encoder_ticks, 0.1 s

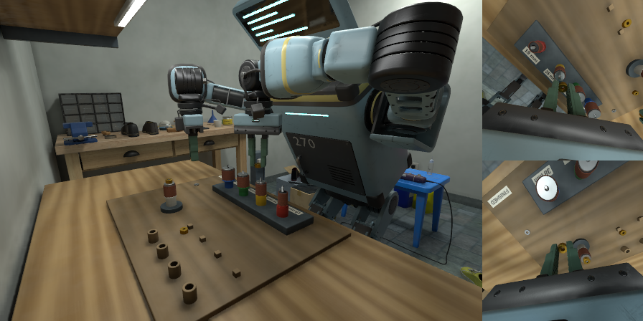R joints 136 32 -94 101 -77 91 -94, 501 -126 143, 1 0 -100, 29 96 0, 17. L joints 140 24 -93 115 107 -87 128, 403 51 145, 0 -1 -100, 61 -79 1, 17. Torso joints 350. Base. Camera 780 526 308, -55 -80 -25, -82 57 -3
3598,2411,978,3200,1171,3087,975,17,3636,2319,990,3356,3266,1061,3502,17,350,0,0,2048

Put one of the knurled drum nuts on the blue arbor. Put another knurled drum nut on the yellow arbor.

3597,2423,1004,3287,1183,3095,768,9,3628,2331,971,3375,3253,1074,3570,10,350,0,0,2048
